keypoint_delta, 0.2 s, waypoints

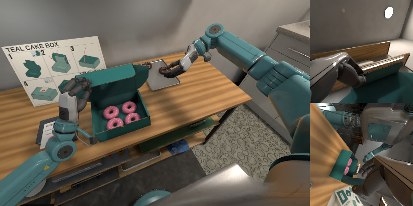R 58 334 460, -78 57 26, -31 0 -95, 40, tips 15 19 124, 21 75 125, 4 74 126. L -226 284 317, 29 -1 96, 0 100 2, 0, tips 14 -38 123, 17 -51 125, 3 -52 125. Base. Camera 536, 0 77 63, 100 0 0

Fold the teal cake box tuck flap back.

R500500500t500500500i500499500m500500500 L500511500500493501500493499t501484494i503516493m501508496
